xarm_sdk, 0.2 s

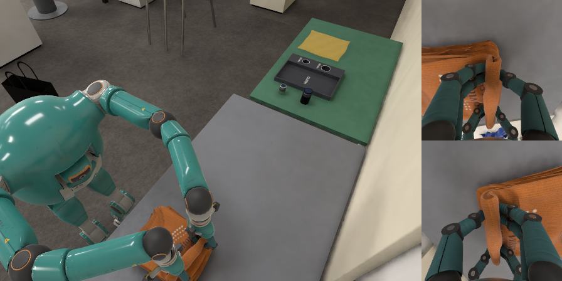R 658 -87 117, 10 3 -99, -98 17 -10, 14, tips 0 -16 145, 12 15 146, -12 15 146. L 673 26 116, 8 -9 -99, 98 -15 9, 15, tips 0 16 145, 12 -16 146, -12 -16 146. Base. Camera 852 -209 1000, -33 53 -78, 85 53 0
right.set_servo_cartesian([657.7, -87.1, 117.2, -174.4, 2.7, -99.4])
right.set_gripper_position(94)
right.move_thumb(0.0, -15.8, 144.8)
right.move_index(11.5, 15.2, 146.1)
right.move_middle(-11.5, 15.4, 145.8)
left.set_servo_cartesian([672.6, 26.1, 116.3, 174.8, 4.3, 80.7])
left.set_gripper_position(101)
left.move_thumb(0.0, 16.3, 144.7)
left.move_index(11.5, -15.8, 145.7)
left.move_middle(-11.5, -15.8, 145.7)
base.move(0.0, 0.0, 0.0)

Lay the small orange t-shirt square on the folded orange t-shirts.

right.set_servo_cartesian([660.0, -86.9, 118.3, -174.0, 3.0, -99.4])
right.set_gripper_position(192)
right.move_thumb(0.0, -22.8, 145.8)
right.move_index(11.5, 21.2, 147.0)
right.move_middle(-11.5, 20.4, 146.8)
left.set_servo_cartesian([674.1, 25.7, 117.3, 174.1, 4.3, 80.6])
left.set_gripper_position(198)
left.move_thumb(0.0, 23.3, 145.6)
left.move_index(11.5, -21.8, 146.7)
left.move_middle(-11.5, -21.8, 146.7)
